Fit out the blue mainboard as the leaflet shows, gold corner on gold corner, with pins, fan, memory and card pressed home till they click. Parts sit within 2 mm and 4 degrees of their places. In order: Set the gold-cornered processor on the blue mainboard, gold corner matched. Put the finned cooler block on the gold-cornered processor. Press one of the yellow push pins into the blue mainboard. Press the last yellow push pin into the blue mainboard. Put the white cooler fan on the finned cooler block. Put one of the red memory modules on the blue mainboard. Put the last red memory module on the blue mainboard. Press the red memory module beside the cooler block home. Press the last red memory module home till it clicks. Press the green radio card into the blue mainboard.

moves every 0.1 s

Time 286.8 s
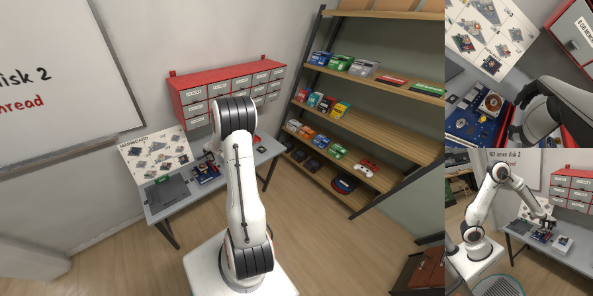C544 R483693421508599506455498589049t522531677i534602678m509600678r486557594l470556585e511548327

R463497488496498509500t500509500i500495500m500495500
R456500484496498510500t500503500i500496500m500497500
R453503482496498511500t500499500
R452503482495498511500t500503499i500495499m500496499r500500499l501500499
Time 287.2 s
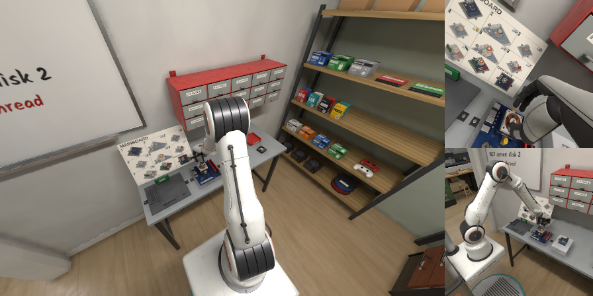C544 R463694414494600500452497588039t522535677i534596678m509596678r486557594l470556585e507549326

R453503482495498511500t500501500i500499500m500499500r500500501l501500500
R452503482495497512500t500505499i500497499m500498499r500500499l500500499
R453503483496497512500t499500500i500501500m500501500r500500501l500500501
R453503483495498512500i500501500m500501500
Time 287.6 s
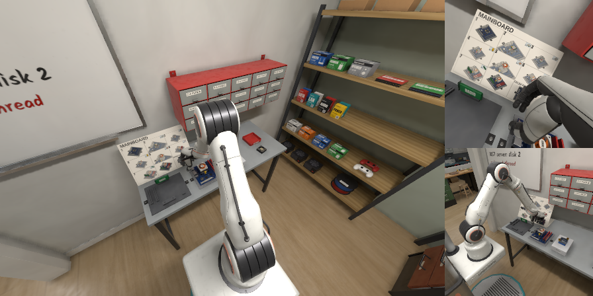C544 R444695407481598493449496586033t522539676i534593677m509594677r486557593l470556584e501551328

R452502483495498512500
R452502483496498511500
R452502483496498511500
R454502484495498511500
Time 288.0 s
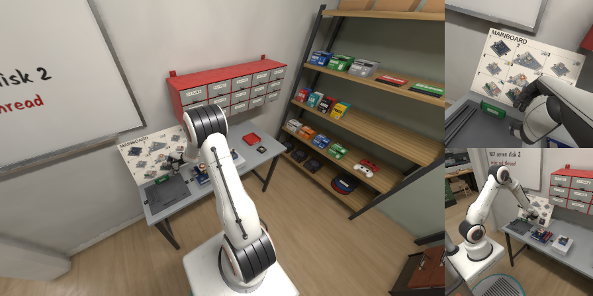C544 R419696398465592484447494585036t521538676i534595678m509595677r486557594l470556585e493556329

R462502487496499510500
R472501490497499508500
R484500494
hold
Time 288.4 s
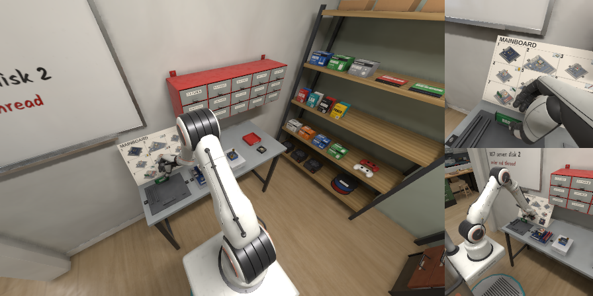C544 R408697394458588480446493584036t521538676i534595678m509595677r486557594l470556585e488560331

hold
hold
R501499500500500501500
hold
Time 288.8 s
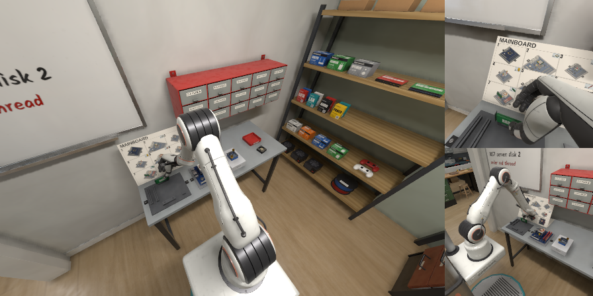C544 R408696394457588480446493584036t521538676i534595678m509595677r486557594l470556585e488560331

R499503499t500504500i500496500m500496500
R496511496
R494516495i500495500m500496500
R494516495501500500500t500503500i500495500m500496500
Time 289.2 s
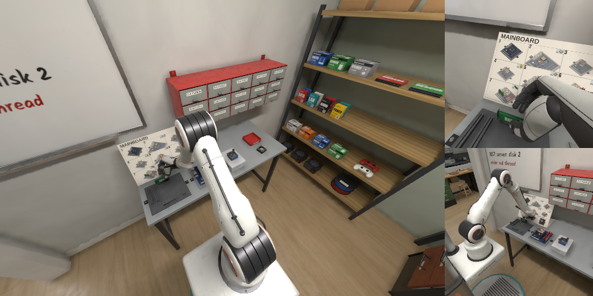C544 R406702393457588480446493584027t521542676i534590678m509591678r486557594l470556585e486563332

R495514496t500503500i500495500m500496500
R495512497t500503500i500495500m500496500
R497508498t500503500i500495500m500496500
R499504499t500503500i500495500m500496500
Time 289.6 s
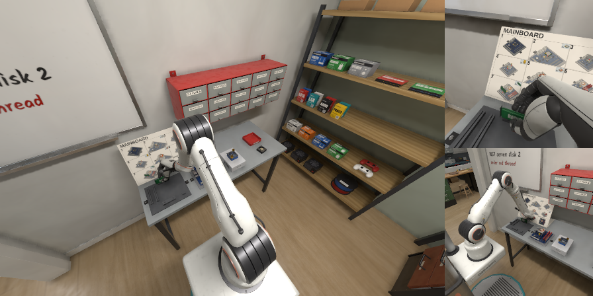C544 R404707392457588480446492584018t521545676i534584678m509586678r486557594l470556585e483566334

Rt500503500i500495500m500496500
Rt500503500i500495500m500496500
R501499499t500504500i500495500m500496500
Ri500495500m500496500
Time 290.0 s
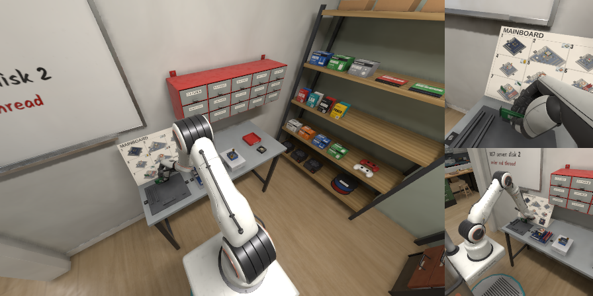C544 R404707392457588481446492584009t522549676i534578678m509581678r486557594l470556585e483567334

Rt500504500i500494500m500495500
Rt500499500i500500499m500495500
Ri499500499m500495500
Rt500504499i499496499m500500499r500500499l500500499
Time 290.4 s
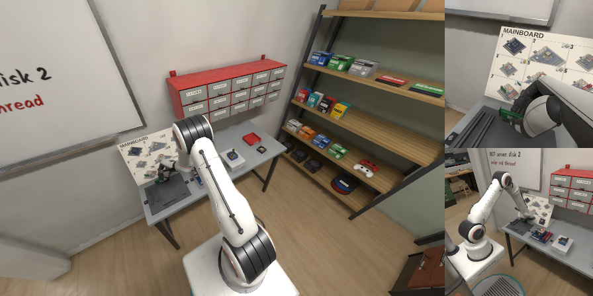C544 R404707392457588481446492584007t522548677i534577678m509576678r486557594l470556585e483567334

Rt501513497i498492499m500498498r500500497l501500497
Rt501520494i498490497m499495496r500500496l501500496
Rt501520494i497489496m499492497r500500496l501501496
Rm499492497r500500496l501501496
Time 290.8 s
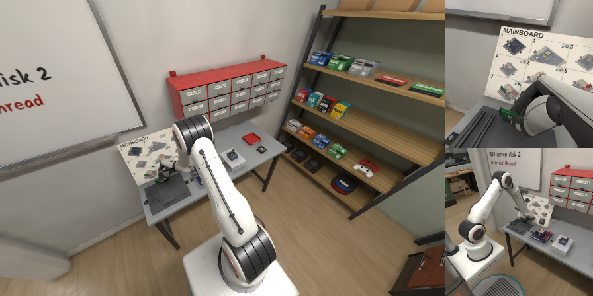C544 R404707392457588481447492584004t521551676i534575679m509576677r486557590l470556581e483567334

R501493499t502519494i497488496r500500496l501501496
R503480499r500501496
R512472500r500501496l500501497
R530476501r500501496l500501497
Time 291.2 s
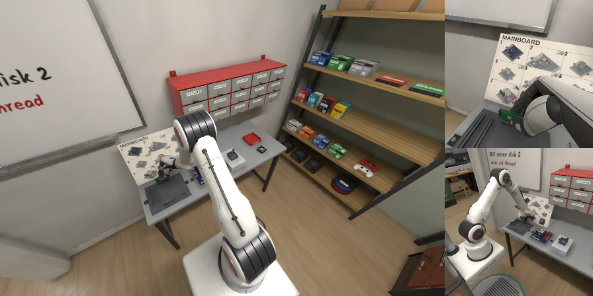C544 R408699392457588481446492584003t521551677i533575679m509576678r486558585l470558577e486562331

R544486501
R549493501r499501496l500501497
R549498501
R551499501
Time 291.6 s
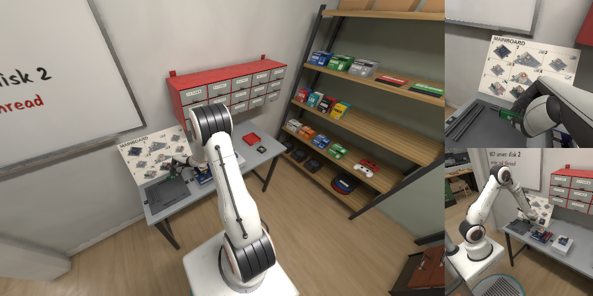C544 R428696393457588481447492584003t521551677i533575679m509576678r486558581l469559573e497556331

R551500501r500502498l500501499
R551499501
R550500501
R550500501500500499500
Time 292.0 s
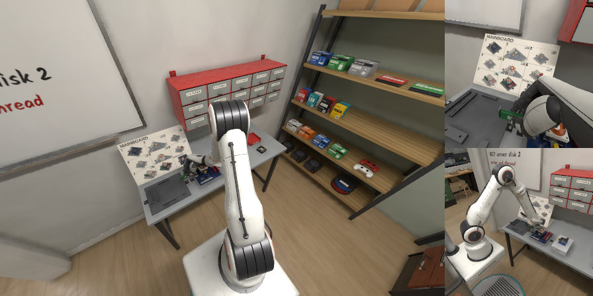C544 R447696393456588481447491584003t521551677i533575679m509576678r486560580l469560572e508554333

R551500500
R550499501
R548500501
R544503501
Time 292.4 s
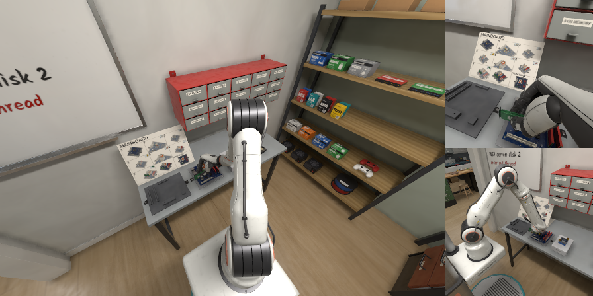C544 R471696394457588482447491584003t521551677i533575679m509576678r486560579l469560572e520553333

R535509500
R520516500
R507516499
R501509499
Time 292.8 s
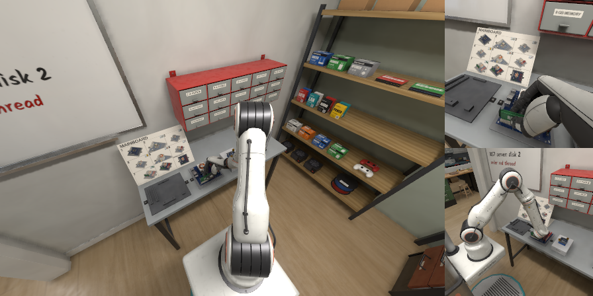C545 R478702394457588481447492584003t521551677i533575679m509576678r486560579l469560572e525557337

R500501500
hold
hold
hold
R500499499499501500500
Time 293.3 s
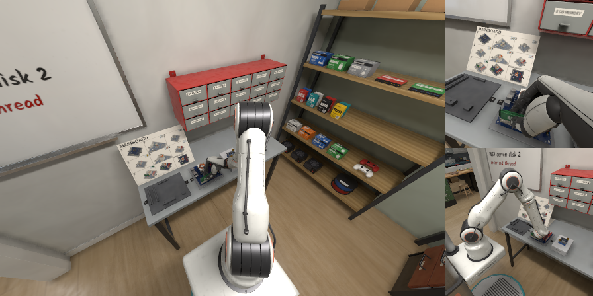C544 R478702394457588481447492584003t521551677i533575679m509576678r486560579l469560572e525557338

hold
R500499499499501499500
R500499500499501499500
R500499500499501499500
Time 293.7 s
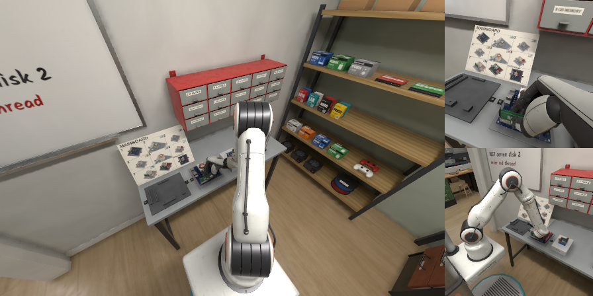C544 R478702394457588480448494585003t521551677i533575679m509576678r486560579l469560572e525556337

R500499499499502500500
R500499499499502500500
R500499499499501499500
R500499500499501499500i497488495m500493497r499501500
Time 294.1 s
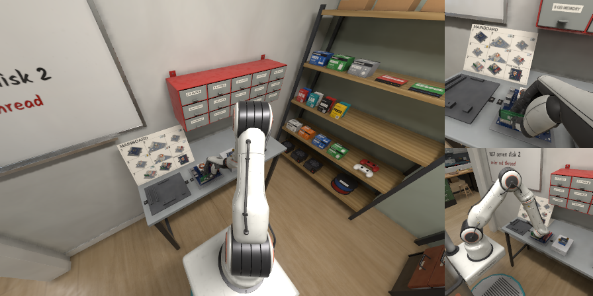C544 R478702394457588480450496586003t521551677i533575679m509576678r486560579l469560572e524556337

R500499500499501500500
R501499500499501500500
R501500499499501499500
R500501499499501499500
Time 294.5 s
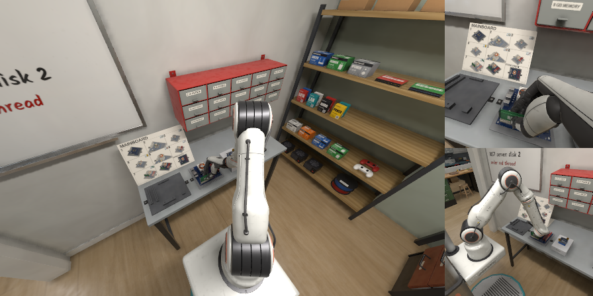C544 R478702394458588479451498587003t521551677i533574679m509577678r485561580l469560573e524556337

R500502499
R500503500
R500505499
R500505499
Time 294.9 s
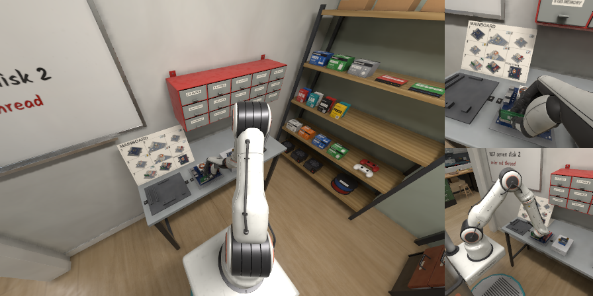C544 R478704395458588478451498587003t521551677i533574679m509576678r485561580l469560573e524557338

R500499499
hold
hold
hold
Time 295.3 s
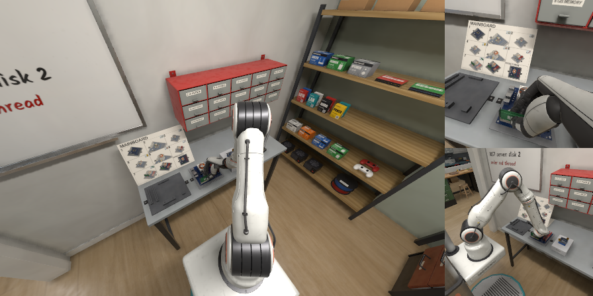C544 R478704395458588478452499587003t521551677i533575679m509576678r485561580l469560573e524557337

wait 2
R501499499
R501500498
R500502498
R500503499
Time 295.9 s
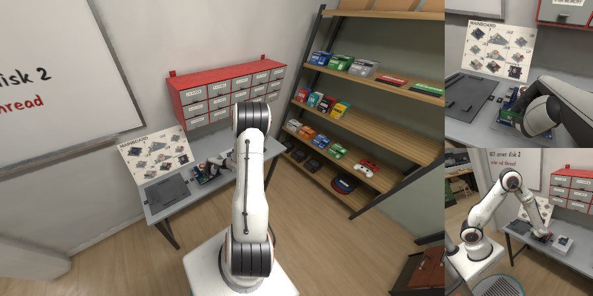C544 R478705394458588478452499587003t521551677i533574679m509576678r485561580l469560573e524557338

R500503499
hold
hold
R500499499
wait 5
R500500499t505530489i496482492m499487493r500500501l501499501
R501501499t507545478i494474487m498480488
R501504499t507547477i493473487m498479488l501499500
